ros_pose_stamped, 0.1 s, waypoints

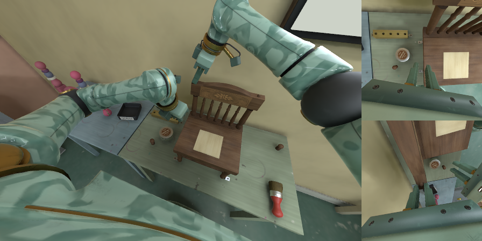R 549 121 379, 5 31 -95, -100 2 -4, 14. L 423 153 270, 33 -9 -94, -24 -97 0, 19. Base. Head 21 52. Camera 134 26 649, 58 22 -79, 36 -93 0
right_pose: {position: {x: 0.5491, y: 0.1205, z: 0.3791}, orientation: {x: -0.694, y: 0.702, z: 0.094, w: 0.127}}
right_gripper: {position: 0.0140}
left_pose: {position: {x: 0.4232, y: 0.1525, z: 0.2703}, orientation: {x: 0.978, y: -0.119, z: 0.171, w: 0.023}}
left_gripper: {position: 0.0188}
base: {forward: 0.0000, left: 0.0000, turn_left: 0.000}
head: {pan: 0.366, tilt: 0.904}

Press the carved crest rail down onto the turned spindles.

right_pose: {position: {x: 0.5478, y: 0.1228, z: 0.3579}, orientation: {x: -0.696, y: 0.701, z: 0.094, w: 0.122}}
right_gripper: {position: 0.0149}
left_pose: {position: {x: 0.4238, y: 0.1529, z: 0.2704}, orientation: {x: 0.978, y: -0.118, z: 0.172, w: 0.023}}
base: {forward: 0.0000, left: -0.0003, turn_left: -0.001}
